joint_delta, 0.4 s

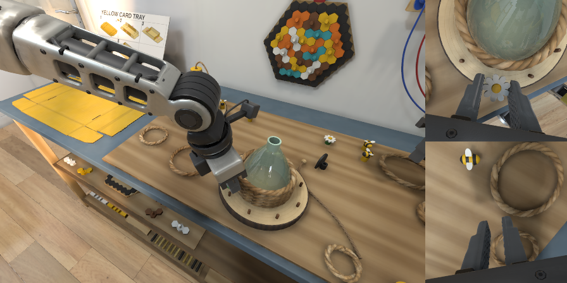R joints 112 56 -119 78 104 -82 -3, 501 -385 107, 0 0 -100, 36 -93 0, 16. L joints 110 29 -112 121 88 -56 35, 374 24 88, 17 -26 -95, -84 -54 0, 30. Torso joints 340. Base. Head 10 42. Camera 122 15 420, 73 13 -67, 18 -98 0

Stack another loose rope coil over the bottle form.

R431459508444499548488518 L481495487499469511514492 B500500500
